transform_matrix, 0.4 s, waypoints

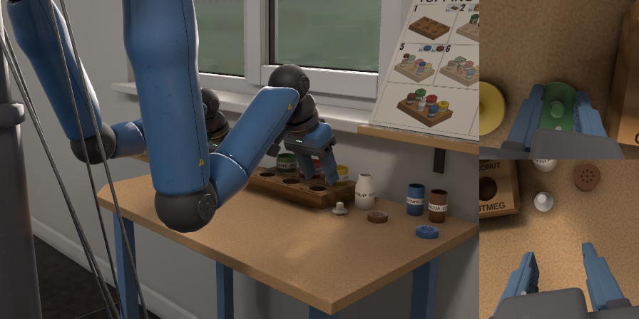R 496 -178 120, 47 1 -88, 2 -100 0, 48. L 615 209 30, 47 0 -88, 0 -100 0, 34. Base. Camera -406 -889 447, 66 70 -25, 73 -69 -1
right matrix: 0.885 0.021 0.466 0.496 0.020 -1.000 0.007 -0.178 0.466 0.003 -0.885 0.120; gripper: 0.048
left matrix: 0.884 0.002 0.467 0.615 0.002 -1.000 0.000 0.209 0.467 0.001 -0.884 0.030; gripper: 0.034
base: 0.000 0.000 0.000

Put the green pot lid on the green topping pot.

left gripper: 0.000
